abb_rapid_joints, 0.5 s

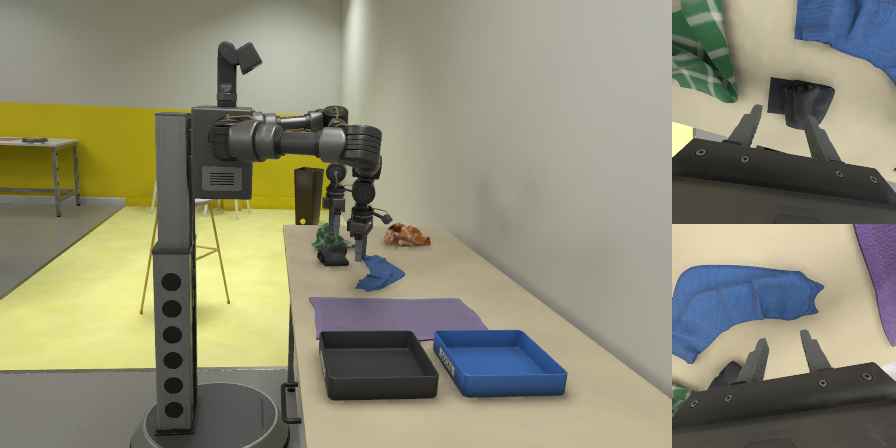R joints 93 30 -110 111 -67 -5 15, 476 -186 915, 3 8 -100, -42 -90 -8, 45. L joints 99 9 -112 114 -68 0 18, 427 79 935, 0 1 -100, 10 -100 -1, 60. Torso joints 779. Base. Camera 139 -1819 1385, 15 96 -22, 99 -14 5
T_ROB_R: MoveAbsJ [93.2,29.8,-109.8,111.5,-67.3,-4.8,15.0], vmax, fine, tool0;
T_ROB_R: g_MoveTo 45.2;
T_ROB_L: MoveAbsJ [98.6,9.3,-112.2,113.9,-68.0,-0.3,18.4], vmax, fine, tool0;
T_ROB_L: g_MoveTo 59.6;
Set_torso [779.4];
Set_base [0.0,0.0,0.0];

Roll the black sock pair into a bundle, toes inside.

T_ROB_R: MoveAbsJ [91.6,33.3,-112.5,108.3,-66.1,-6.6,19.4], vmax, fine, tool0;
T_ROB_R: g_MoveTo 42.2;
T_ROB_L: MoveAbsJ [96.8,-10.1,-118.8,94.9,-69.7,8.5,20.5], vmax, fine, tool0;
Set_torso [780.7];
Set_base [-0.2,0.0,0.0];
